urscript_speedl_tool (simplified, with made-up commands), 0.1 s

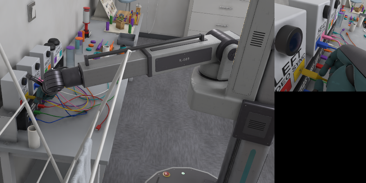R -360 728 1171, -50 87 4, 6 -1 100, 0, tips 18 35 104, 19 58 104, 6 36 87, -9 31 78, -18 32 70. Base. Camera 874, 5 48 88, 99 -10 0

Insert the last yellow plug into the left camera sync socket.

speedl(in_tool([0.000, 0.000, 0.000, 0.00, 0.00, 0.00]), a=5)
rq_move(255)
set_thumb([0.000, 0.015, 0.000])
set_index([0.004, -0.017, -0.003])
set_middle([0.000, 0.000, 0.000])
set_ring([0.000, 0.000, 0.000])
set_little([0.000, 0.000, 0.000])
set_base([0.000, 0.000, 0.00])
